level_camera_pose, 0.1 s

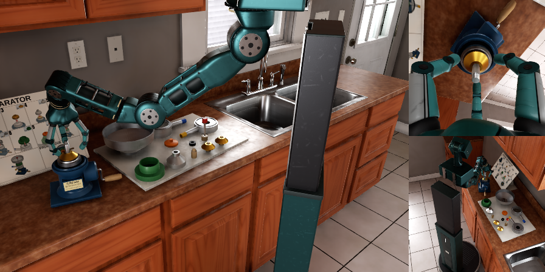R -442 567 1005, 0 100 0, 54 0 -84, 70, tips 0 -43 153, 37 22 153, -37 22 153. Base. Camera 752, 0 46 89, 100 -1 0
R389642501500600500554500416070t500500500i500500500m500500500 B500500500

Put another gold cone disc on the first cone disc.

R395631506500600500553500416068t500501500i499500500m501499500
